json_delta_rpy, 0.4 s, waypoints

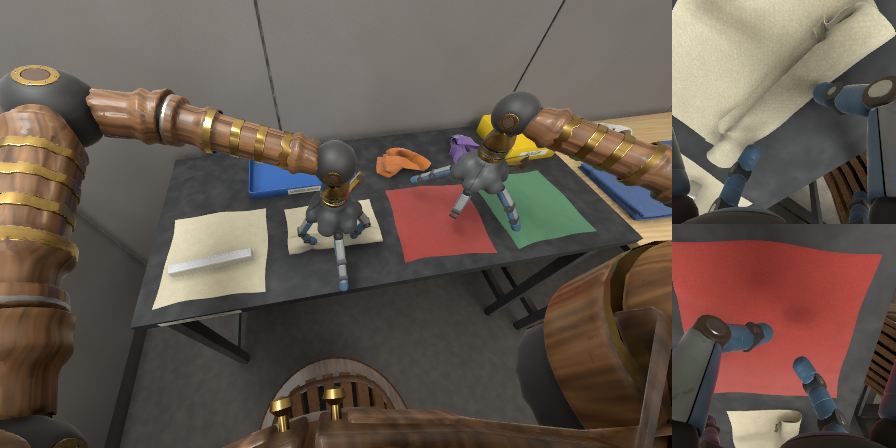R 516 -444 83, 0 0 -100, -69 72 0, 39, tips 0 -30 179, 146 0 157, 0 29 179, -146 0 158. L 493 -76 52, 8 0 -100, 0 -100 0, 91, tips 0 55 179, 146 0 157, 0 -56 179, -146 0 158. Base. Head -10 54. Camera 108 -16 654, 58 -10 -81, -17 -99 0

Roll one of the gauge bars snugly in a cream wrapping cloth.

{"right": {"position": {"x": 20.9, "y": 40.1, "z": 3.9}, "rotation": {"roll": 0.1, "pitch": 0.1, "yaw": -2.8}, "grip": 0.21, "thumb": {"thumb_x": 0.0, "thumb_y": -0.3, "thumb_z": 0.0}, "index": {"index_x": 0.1, "index_y": 0.0, "index_z": -0.1}, "middle": {"middle_x": 0.0, "middle_y": 0.8, "middle_z": 0.1}, "ring": {"ring_x": -0.4, "ring_y": 0.0, "ring_z": 0.0}}, "left": {"position": {"x": 13.6, "y": 12.7, "z": 26.0}, "rotation": {"roll": 0.0, "pitch": 0.0, "yaw": -0.5}, "grip": 0.29, "thumb": {"thumb_x": 0.0, "thumb_y": -19.5, "thumb_z": 0.0}, "index": {"index_x": 0.3, "index_y": 0.0, "index_z": 0.0}, "middle": {"middle_x": 0.0, "middle_y": 18.8, "middle_z": 0.0}, "ring": {"ring_x": -0.3, "ring_y": 0.0, "ring_z": -0.4}}, "base": {"forward": 0.0, "left": 0.2, "turn_left": 0.0}}
